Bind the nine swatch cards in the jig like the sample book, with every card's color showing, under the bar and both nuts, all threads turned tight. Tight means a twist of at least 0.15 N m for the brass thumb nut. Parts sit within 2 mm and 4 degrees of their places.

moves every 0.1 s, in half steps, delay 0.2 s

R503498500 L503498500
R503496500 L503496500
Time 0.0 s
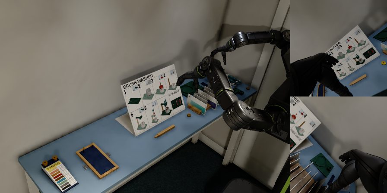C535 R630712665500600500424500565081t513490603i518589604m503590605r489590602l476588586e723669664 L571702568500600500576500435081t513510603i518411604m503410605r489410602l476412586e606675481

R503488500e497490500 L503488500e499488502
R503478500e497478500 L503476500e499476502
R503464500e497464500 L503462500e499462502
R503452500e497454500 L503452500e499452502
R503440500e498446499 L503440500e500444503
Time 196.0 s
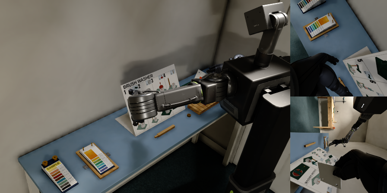C535 R605718622423560524451470418000t513534605i520546606m505543606r491536547l482536543e716686605 L515739556538556574544419539081t513511603i520410604m505411605r492466555l483467550e510660467

R357492414492488514500 L589426601533496480500e478500563
R359494415492488514500 L579432591529498482500e480498567
R369496422494488515500 L561448568522498484500
R384496428493490512500 L543464547516498489500
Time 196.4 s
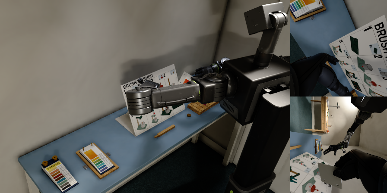C535 R581715607417554514462461416000t513534604i520546606m505543605r491536547l482536543e698695610 L530725574541535584533408522081t513511603i520410604m505411605r492466555l483467550e507660475

R411496446496492509500 L525480524
R440498460498496506500 L514490511
R468498479499498504500 L506496502503500500500
Rm500495498
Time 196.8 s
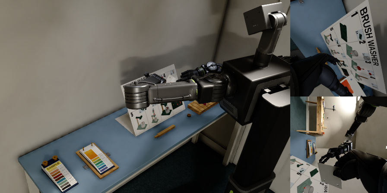C535 R560714595412548506470455416000t513534604i520546606m505543605r491536547l482536543e679702610 L538718584542523588526404513081t513511603i520410604m505411605r492466555l483467550e505660482

R500500497
hold
hold
hold
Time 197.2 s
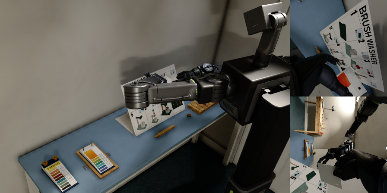C535 R556714592412546505472455416000t513534604i520546606m505544606r491536547l482536543e674703610 L538718584542522588526404512081t513511603i520410604m505411605r492466555l483467550e505660482

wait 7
L505498504497502500500
L507496508496504502500
L507496518492508501500
L511496526490510503500
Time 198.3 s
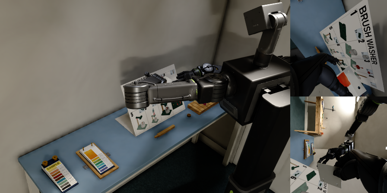C535 R556714592412546505472455416000t513534604i520546606m505544606r491536547l482536543e674703610 L538718585542522588526404512081t513511603i520410604m505411605r492466555l483467550e505660483

L513496532489510502500
L518498536489510502500
L518500536488506503500
L520504533488504506500
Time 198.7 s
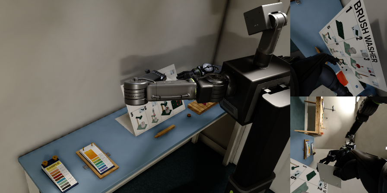C535 R556714592412546505471455416000t513534604i520546606m505544606r491536547l482536543e674703610 L539718588546526585527405515081t513511603i520410604m505411605r492466555l483467550e504660488

L518504526487500508500
L517502520484498511500
L514498515483496512500
R503498500t499509497i499495498m500494497 L512496511482496514500
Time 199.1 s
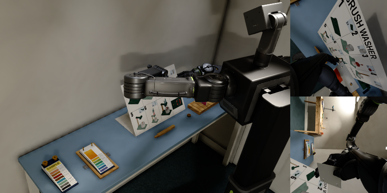C535 R556714592412546505472455416000t513534604i520546606m505544606r491536547l482536543e674703610 L542718594548533581530407520081t513511603i520410604m505411605r492466555l483467550e503659498

L508496506484498511500
L506496505490498507500
L504498501495500504500
L503498500
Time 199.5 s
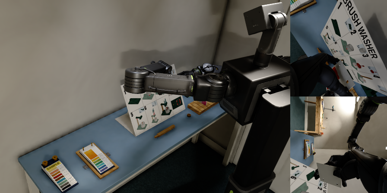C535 R556714593412546505472454416000t512533604i520545605m506544606r491536547l482536543e674703610 L544719596544545578536412531081t513511603i520410604m505411605r492466555l483467550e504657505

L501498498499500502500
hold
hold
hold
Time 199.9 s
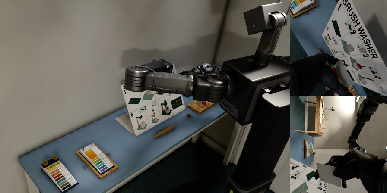C535 R556714593412546505472454416000t512533604i520545605m506544606r491536547l482536543e674703610 L544719597543548576537413533081t513511603i520410604m505411605r492466555l483467550e504657507

hold
Lt500494501i500506501m500505500
Lt500489501i500511501m500511500
Lt500494502i500503501m500504500
Lt500492502i500503501m500503500r500500498l500500498
hold
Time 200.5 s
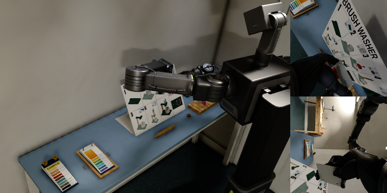C535 R556714593412546505472454416000t512533604i520545605m506544606r491536547l482536543e674703610 L544719597543548576538414534077t513506604i520416605m505417605r492466555l483467550e504657507

Lt500490502i500506501m500503500r500500497
Ll500500498
Lr500500498
Lr500500498l500500498
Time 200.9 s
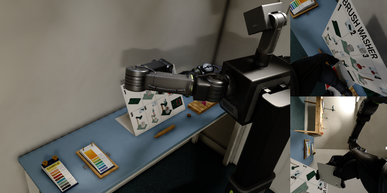C535 R556714593412546505472454416000t512533605i520545605m506543605r491536547l482536543e674703610 L544719597543548576538414534078t513506604i520415605m505417605r492466553l482467548e504657507

hold
Rt500508498i499497499m499496498 Lm500503500r499500498l500499498
Rt500503499i500499499m500499499
Rt500499500i500501500m500501500
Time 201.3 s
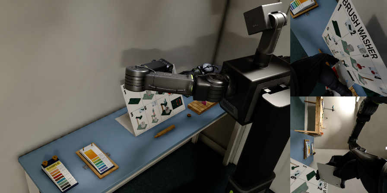C535 R556714593412546505472454416000t512533605i520545605m506543605r491536547l482536543e674703610 L544719597543548576538414534077t513506605i520415605m505417605r492466551l482467546e504657507

Ri500501500m500501500 Lr500499499l500499499
Rt500498500i500502500m500502500
Rt500498500i500502500m500502500
Rt500494500i500505500m500507500r500499501l500499501
Rt500492500i500508500m500510500l500500502 Lt500492501i499506501r500499499
Rt500494500r500498505l500499503
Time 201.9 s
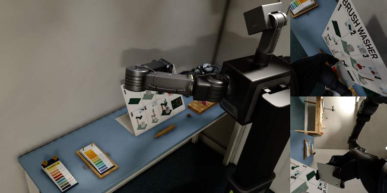C535 R556714593411546505472454416004t513530605i520548605m506546606r491536547l482536543e674703610 L544719597543548576538414534077t513505605i520415605m505417605r492466549l482466544e504657507

Ri500504500r500499504l501498505
Rm500501500r500500505
Rr500500504l500500502
Rr500499504l500500501
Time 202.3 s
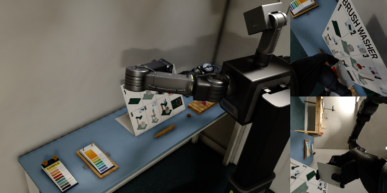C535 R556714593411546505472454416019t513524605i520555605m506555606r492534551l482534547e674703610 L544719597543548576538414534076t513505604i520416605m505417605r492465548l482466544e504657507

Rl500500501
Rl501499502
Rl500500501
Rl500500501
R504498498
R508496499
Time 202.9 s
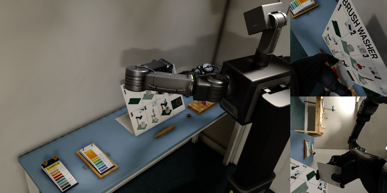C535 R556714593412546505472454416019t513524605i520555605m506555606r492533556l482533550e674703610 L544719597543548576538414534076t513505604i520416605m505417605r492465548l482466544e504657507

R520490497
R533484500
R557482507501502498500 L502500497
R577482520502504497500 L499504492499500502500
R599490541505506494500 L486512475495500504500
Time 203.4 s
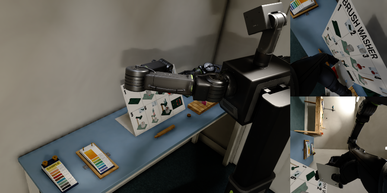C535 R558713593412546505471454416019t513524605i520555605m506555606r492533556l482533550e677702610 L544719597543548576538414534076t513505604i520416605m505417605r492465548l482466544e504657507

R615498563506508489500 L471522456491502506500
R626508582508512486500 L451534429487502508500
R632516594509514484500 L435546407482504511500
R633524596510516483500 L423556390479504514500e502502417
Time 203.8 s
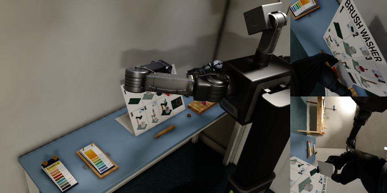C535 R573711599413549509467457416019t513524605i520555605m506555606r492533556l482533550e691697611 L541721593542551575539415535076t513505604i520416605m505417605r492465548l482466544e503657504

R628534596512516481500 L416560382476504515500
R616554589512520477500 L414562381476504515500
R602578581516524472500 L412564380476504515500
R585606573520530467500 L412564380476504515500
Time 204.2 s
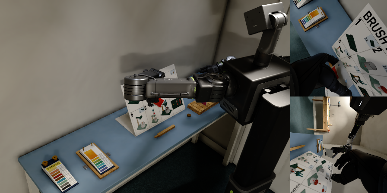C535 R595715615420556519456466417019t513524605i520555605m506555606r492533556l482533550e710690607 L529730576540561568546422543076t513505604i520416605m505417605r492465548l482466544e504658490

R572624564522532464500 L412564380475504516500
R558630553521530466500 L406560385472504517500
R548626543517526470500 L399556395470506520500
R533610530513520480500 L388550406465506524500
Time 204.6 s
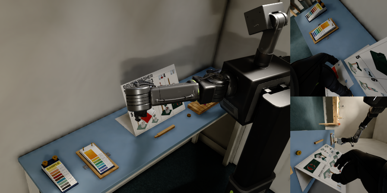C535 R611731629434566537439483422019t513524605i520555605m506555606r492533556l482533550e718685604 L514741556536573558553433552076t513505604i520416605m505417605r492465548l482466544e507660476

R520592517508512486500 L377546418460508527500
R510566507 L368540429456508529500
R506544502 L362538437453508530500e483508557
R503522500501502498500 L359536442452508531500e482512571
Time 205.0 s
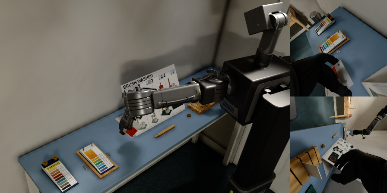C535 R617751635449570550429498430019t513524605i520555605m506555606r492533556l482533550e716688603 L496751539528586542562451561076t513505604i520416605m505417605r492465548l482466544e508661472

L359536445453508533500e483522580
L371538449457508531500
L389544455462508527500
L418548469472506521500
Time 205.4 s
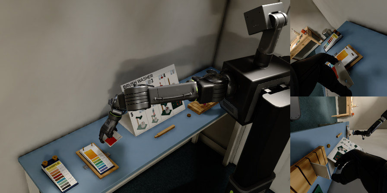C535 R618757636451571551428500431019t513524605i520555605m506555606r492533556l482533550e715691603 L471758527514598515571479567076t513505604i520416605m505417605r492465548l482466544e505663482

L446550482481504516500
L472544491490502510500
L490534497e506534525
L499522502
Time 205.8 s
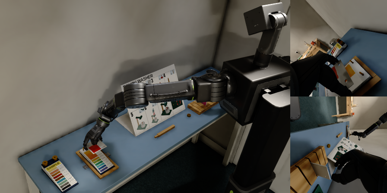C535 R618757636451571551428500431019t513524605i520555605m506555606r492533556l482533550e715691603 L455766520503600497575500566076t513505604i520416605m505417605r492465548l482466544e504669494

hold
L502504501
hold
hold
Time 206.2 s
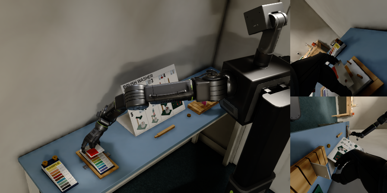C535 R618757636451571551428500431019t513524605i520555605m506555606r492533556l482533550e715691603 L454771520501600495575503566076t513505604i520416605m505417605r492465548l482466544e505673497

hold
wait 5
R501506498 L500498503
R500512500 L495500506502500501500
R500526500 L490502513502498504500
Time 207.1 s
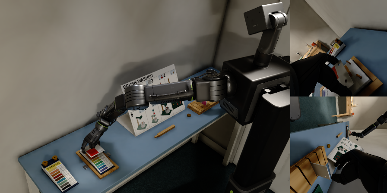C535 R618757636451571551428500431019t513524605i520555605m506555606r492533556l482533550e715691603 L453771520501600495575503566076t513505604i520416605m505417605r492465548l482466544e505674497

R502536501502500501500 L486502519504496505500
R502542501 L483504522505496506500
R502542501 L484504521506496505500
R500532500 L490504513
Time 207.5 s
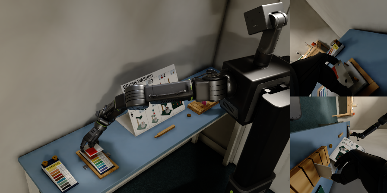C535 R618761636451571551428500431019t513524605i520555605m506555606r492533556l482533550e713694602 L451772522499600496574503567076t513505604i520416605m505417605r492465548l482466544e506675499

R502524497 L495502506
L499502502
L500502500
L501504498
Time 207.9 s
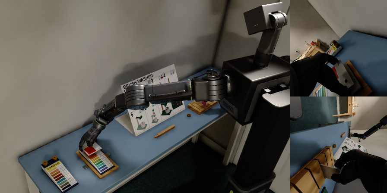C535 R617767636451570551428500431019t513524605i520555605m506555606r492533556l482533550e711698601 L449773525497600499573503568076t513505604i520416605m505417605r492465548l482466544e506677502

L501506498
L503506500
L503506500
L503504500
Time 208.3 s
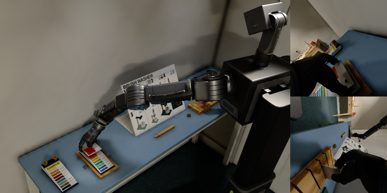C535 R618767636451570551428500431019t513524605i520555605m506555606r492533556l482533550e711698600 L449774525497600499573503568076t513505604i520416605m505417605r492465548l482466544e506678503

hold
L501500498
hold
hold
hold
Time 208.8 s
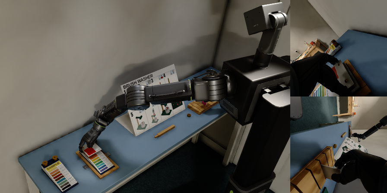C535 R618767636451570551428500431019t513524605i520555605m506555606r492533556l482533550e711698600 L449775525497600499573503568076t513505604i520416605m505417605r492465548l482466544e507679504

Rt500506500i500495500m500494500 L503500500t501492502i500506502m500504501
L503502500r500499499l500499499
Rt500506500i500495500m500494500 L503506500
Rt500506500i500495500m500494500 L501508498
Rt500506500i500495500m500494500 L501508498
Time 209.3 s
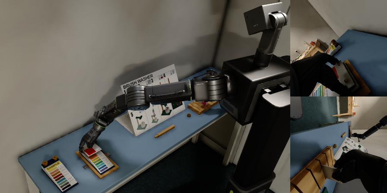C535 R618767636451570551428500431011t513527605i520552605m506551606r492533556l482533550e711698600 L449775525497600499573503568077t513506605i520416605m505418606r492465548l482465544e507679504

Rt500506500i500495500m500494500 L501506498
Rt500503499i500494500m500496499
Rt500505498i499499499m499497498
Rt501510496i499497498m499495497r500500498l501500498 L503500500
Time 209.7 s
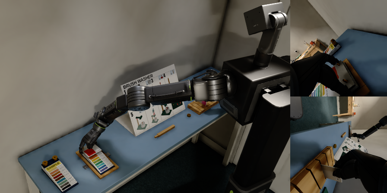C535 R618767636451570551428500431000t513533606i520546606m506545607r492533556l482533550e711698600 L449777525497600499573503568077t513506605i520416606m505418606r492464547l481465543e507680505

Rt501512496
Rr500500497
Ri499497499l501500498
Rm499494497r500500498
Rr500500498l500500498
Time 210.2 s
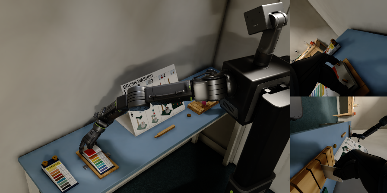C535 R618767636451570551428500431000t512534605i520545605m505545606r492533553l482533548e711698600 L449777525497600498573503568077t513506605i520416606m505418606r492464547l481465543e508681505

hold
Rr500500498l500500498
hold
Rr500500498l500500498
hold
hold
R498498499r500501499l500501499
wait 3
Rr500501499l500501499 Lt500495501i500503501m500502500
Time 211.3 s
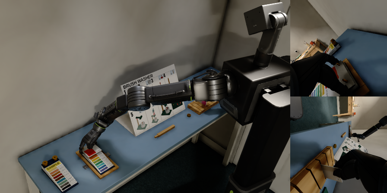C535 R617767636451570551428500431000t512534605i520545605m505545606r492534548l482534543e711698600 L449777525497600498573503568077t513506605i520416606m505418606r492464547l481465543e508681505

Lt500501500i500501500m500501500
Li500499500m500499500
Lt500501500i500499500m500498500
Rr499501499 Lt500501499i500498499m500497500
Lt500502499i500498499m500497500
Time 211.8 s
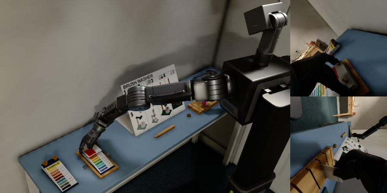C535 R617767636451570551428500431000t512534605i520545605m505544606r492535548l482535543e711698600 L449777525497600498573503568080t513508604i520415605m505417606r492464547l481465543e508681505

hold
hold
Li500497499
Li500496499
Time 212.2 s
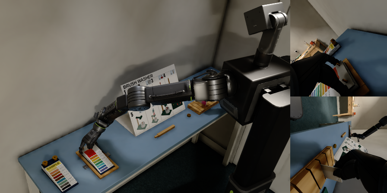C535 R617767636451570551428500431000t512534605i520545605m505544606r491536547l482535542e711698600 L449777525497600499573503568081t513510603i520414605m505413606r492464547l481465543e508681505

hold
Li500498499m500498500r500501502l500501502
Lr500502503l500501503
Lr500502505l501502504
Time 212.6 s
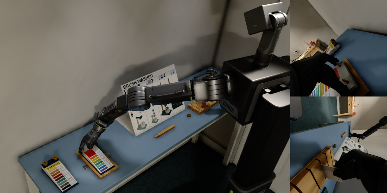C535 R617767636451570551428500431000t512534605i520545605m505544606r491536547l482535542e711698600 L449777525497600499573503568081t513510603i520411604m505413606r492464547l481465543e508681505

Lm500499499r500501503l500501502
Lr500500502l501502503
Lr500500502
Lm500499500l501501502
Lr500500502
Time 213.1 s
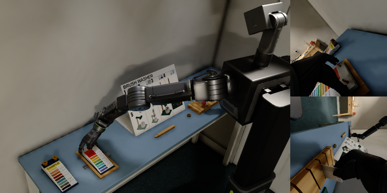C535 R617767636451570551428500431000t512534605i520545605m505544606r491536547l482535542e711698600 L449777525497600499573503568081t513510603i520411604m505411605r492466552l482467548e508681505

Rt500510496m500494497r500501500 L500498497r500500502
Ll500499501
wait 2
R501494498 L501488498
R501484498 L504472498
